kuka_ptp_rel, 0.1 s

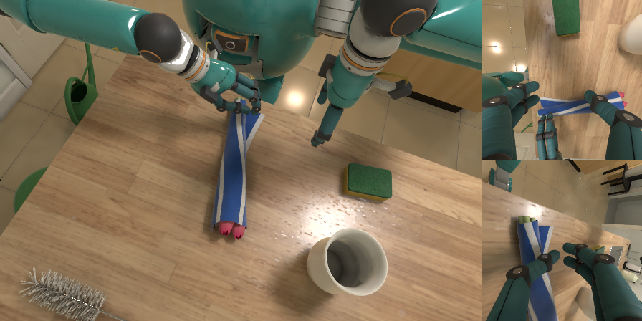R joints 121 46 -69 114 116 -53 -20, 338 135 76, -25 64 -73, -27 68 69, 4, tips 0 -11 145, 12 10 147, -12 10 146. L joints 151 96 -84 120 -54 107 64, 363 277 172, 1 1 -100, 100 6 1, 69, tips 0 44 145, 12 -42 147, -12 -43 146. Torso joints 370. Base. Camera 688 223 614, -39 -9 -92, -40 91 8

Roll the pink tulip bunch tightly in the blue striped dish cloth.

R: GRIP(4.1)
L: GRIP(69.9)
